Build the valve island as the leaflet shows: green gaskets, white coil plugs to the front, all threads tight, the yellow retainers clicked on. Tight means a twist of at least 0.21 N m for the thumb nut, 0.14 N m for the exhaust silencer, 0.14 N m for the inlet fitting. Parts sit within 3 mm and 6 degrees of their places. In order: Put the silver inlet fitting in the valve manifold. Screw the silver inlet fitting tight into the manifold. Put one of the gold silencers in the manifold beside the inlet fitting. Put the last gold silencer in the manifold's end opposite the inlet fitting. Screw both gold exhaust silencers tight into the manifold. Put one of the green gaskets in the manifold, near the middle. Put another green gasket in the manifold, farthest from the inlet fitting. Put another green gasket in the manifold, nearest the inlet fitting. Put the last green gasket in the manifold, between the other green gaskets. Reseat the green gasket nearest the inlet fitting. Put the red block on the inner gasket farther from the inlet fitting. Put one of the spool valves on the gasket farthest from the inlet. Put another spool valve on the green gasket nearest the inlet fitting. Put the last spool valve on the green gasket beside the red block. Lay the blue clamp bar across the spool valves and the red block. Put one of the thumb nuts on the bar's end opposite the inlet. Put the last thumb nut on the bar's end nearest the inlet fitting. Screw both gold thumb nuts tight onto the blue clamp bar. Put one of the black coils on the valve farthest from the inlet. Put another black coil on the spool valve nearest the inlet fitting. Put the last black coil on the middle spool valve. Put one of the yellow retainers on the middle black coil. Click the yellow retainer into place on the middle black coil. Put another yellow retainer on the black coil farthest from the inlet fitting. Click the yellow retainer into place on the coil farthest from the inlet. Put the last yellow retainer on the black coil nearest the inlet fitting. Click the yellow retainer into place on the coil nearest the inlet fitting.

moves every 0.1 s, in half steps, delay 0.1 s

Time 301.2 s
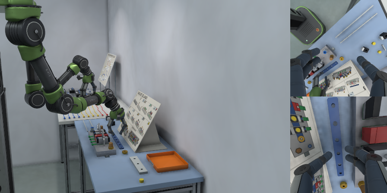C512 R458652692497600499405497470029t500477645i512523646m488522646e397589614 L409607742500600500547500588085t500552645i512449647m488449647e342599685

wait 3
R500498496 L501500497
hold
hold
L498498496
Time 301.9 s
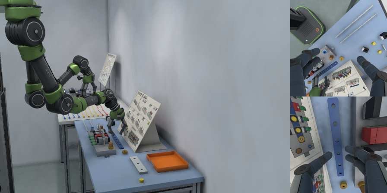C512 R458652692497600499405497470029t500477645i512523646m488522646e397589614 L409607742500600500547500588085t500552645i512449647m488449647e342599685

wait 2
R499508498
R500520500
R500536500
R500546500
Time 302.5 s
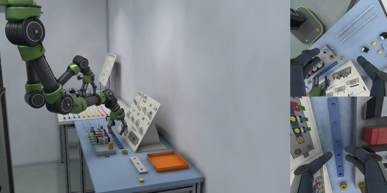C512 R458655692497600499405497470029t500477645i512523646m488522646e397589615 L409607742500600500547500588085t500552645i512449647m488449647e342599685

R500544500
R500534500
R499520498
hold
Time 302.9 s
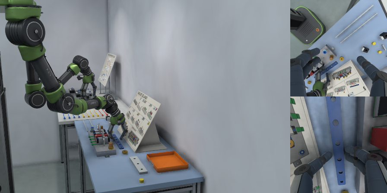C512 R458662693497600499405496470029t500477645i512523646m488522646e398588616 L409607742500600500547500588085t500552645i512449647m488449647e342599685

hold
hold
hold
Rt500504500i500495500m500496500
hold
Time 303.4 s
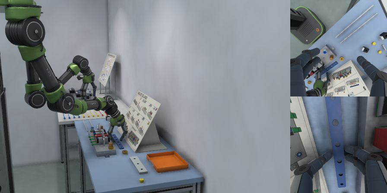C512 R458663692497600499405497470028t500477645i512522646m488522646e398588616 L409607742500600500547500588085t500552645i512449647m488449647e342599685

Rt500504500m500495500
Rt500504500i500495500m500495500
Rt500504500i500495500
Rt500501500i500499500m500499500
Rt500505498i500496498m500496498
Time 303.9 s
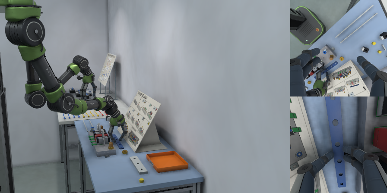C512 R458663692497600499405497470019t500481645i512517647m488517647e398588616 L409607742500600500547500588085t500552645i512449647m488449647e342599685

hold
Rt500506498i500495498m500495499
hold
R499500498t500504499i500496499
Rt500503499i500496499m500497499
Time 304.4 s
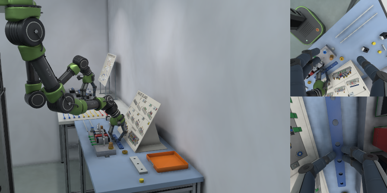C512 R458662692497600499405497470010t500487644i512514646m488514646e398588616 L409607742500600500547500588085t500552645i512449647m488449647e342599685

Rt500503499i500496499m500496499
Rt500504499i500495499
Rt500505498m500495498
Ri500494498m500494498
Rt500506498i500493498
Rt500507497m500493497
Rt500508497i500492497m500492497
R499500498t500509496i500491497
R499496498t500510496m500491497
R499492498
R499484498t500511495i500490496m500490496
R499478498
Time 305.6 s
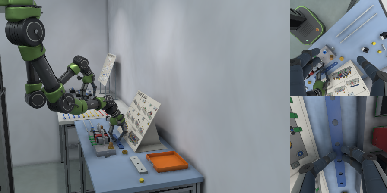C512 R458661693497600499405497470010t500487644i512514646m488514646e398589616 L409607742500600500547500588085t500552645i512449647m488449647e342599685

R498462496
R499442498
R493420495
R481404489
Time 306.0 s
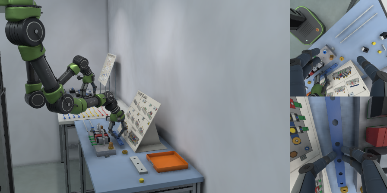C512 R458653692497600499404497471010t500487644i512514646m488514646e397589614 L409607742500600500547500588085t500552645i512449647m488449647e342599685

R460394478
R435392463
R414402453
R404420447
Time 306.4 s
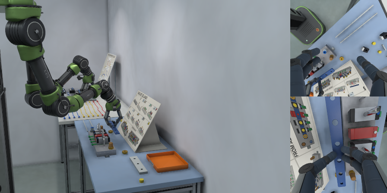C512 R448635688497600500405497470010t500487644i512514646m488514646e391593608 L409607742500600500547500588085t500552645i512449647m488449647e342599685

R414446453
R435470463
R460494478
R479514488
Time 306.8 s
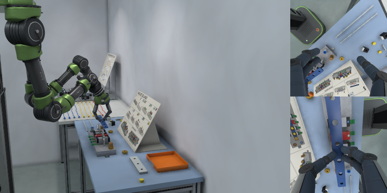C512 R436628681497600500405497470010t500487644i512514646m488514646e385596601 L409607742500600500547500588085t500552645i512449647m488449647e342599685

R491526496
R496526497
R498518496
hold
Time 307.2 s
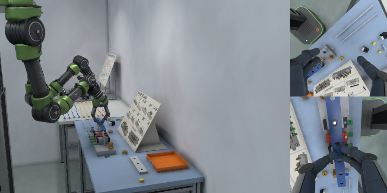C512 R435632681497600499405497470010t500487644i512514646m488514646e385596600 L409607742500600500547500588085t500552645i512449647m488449647e342599685

hold
hold
hold
R500500500499498503500
R501502502
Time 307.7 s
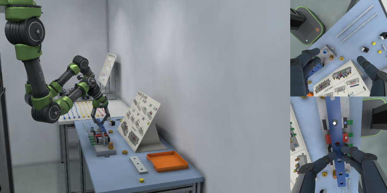C512 R435633681496600499405496470010t500487644i512514646m488514646e385596600 L409607742500600500547500588085t500552645i512449647m488449647e342599685

R503504501
R500506500
R499506498
R498506496
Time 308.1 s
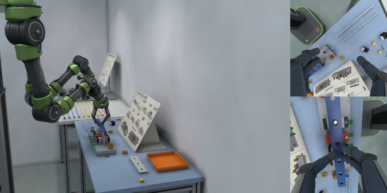C512 R435634681495600499405495470010t500487644i512514646m488514646e385596600 L409607742500600500547500588085t500552645i512449647m488449647e342599685

R498506496
R498508496
R499508498
R499508498
